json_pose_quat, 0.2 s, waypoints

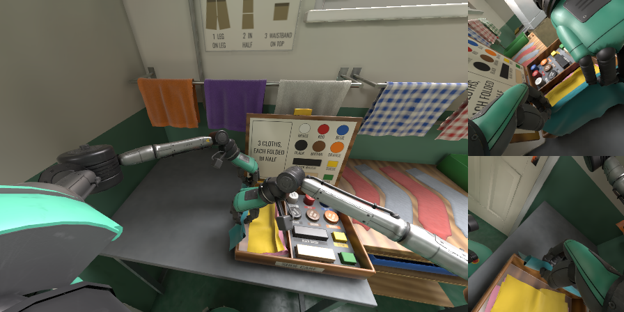R 350 133 124, 1 2 -100, -28 96 1, 0, tips 16 43 122, 22 57 125, 4 57 124, -13 53 122, -28 54 109. L 499 182 122, 0 -2 -100, -28 96 -2, 0, tips 17 -49 120, 22 -61 126, 4 -55 124, -12 -52 121, -28 -55 109. Base. Head 26 35. Camera 102 38 593, 70 36 -62, 44 -90 -2
{"right": {"position": [0.350, 0.133, 0.124], "rotation": [0.004, -0.142, 0.990, 0.007], "gripper": 0.000, "thumb": [0.016, 0.043, 0.122], "index": [0.022, 0.057, 0.125], "middle": [0.004, 0.057, 0.124], "ring": [-0.013, 0.053, 0.122], "little": [-0.028, 0.054, 0.109]}, "left": {"position": [0.499, 0.182, 0.122], "rotation": [0.003, 0.140, -0.990, 0.011], "gripper": 0.000, "thumb": [0.017, -0.049, 0.120], "index": [0.022, -0.061, 0.126], "middle": [0.004, -0.055, 0.124], "ring": [-0.012, -0.052, 0.121], "little": [-0.028, -0.055, 0.109]}, "base": [0.000, 0.000, 0.000], "head": [0.451, 0.619]}

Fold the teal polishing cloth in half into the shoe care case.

{"right": {"position": [0.357, 0.111, 0.115], "rotation": [0.005, -0.146, 0.989, 0.003], "thumb": [0.018, 0.061, 0.114], "index": [0.020, 0.044, 0.120], "middle": [0.004, 0.052, 0.122], "little": [-0.027, 0.055, 0.109]}, "left": {"position": [0.505, 0.162, 0.113], "rotation": [-0.003, 0.140, -0.990, 0.014], "thumb": [0.018, -0.060, 0.115], "index": [0.020, -0.046, 0.120], "middle": [0.004, -0.052, 0.122], "little": [-0.028, -0.056, 0.109]}}
